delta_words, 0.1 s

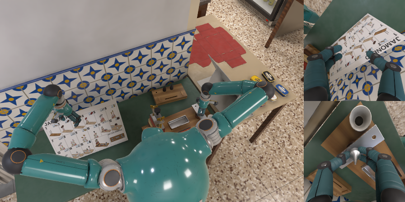R 303 1243 788, 0 100 1, -23 1 -97, 18, tips 0 -18 145, 12 16 146, -12 18 146. L -421 994 576, 0 100 0, -95 0 32, 59, tips 0 39 145, 12 -38 147, -12 -38 147. Base. Camera 1336, -1 82 57, 100 1 0

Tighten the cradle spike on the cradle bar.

R near 1 cw 29 close 15t500518492i500488496m500483494 L right 0 open 1t500501500i500499500m500500500 B500500500
